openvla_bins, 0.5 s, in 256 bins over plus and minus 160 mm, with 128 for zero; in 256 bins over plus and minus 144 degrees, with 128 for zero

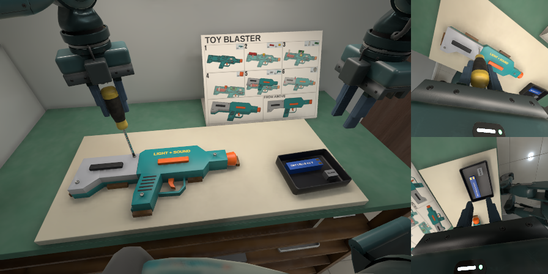R 279 -42 395, 0 73 68, 13 68 -72, 30. L -191 -62 417, 1 72 69, 92 -28 28, 29. Base. Head -19 43. Camera 460, 0 -73 -68

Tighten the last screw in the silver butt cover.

128 128 128 128 128 128 69 127 128 128 128 164 162 1 128 128 128 128 128
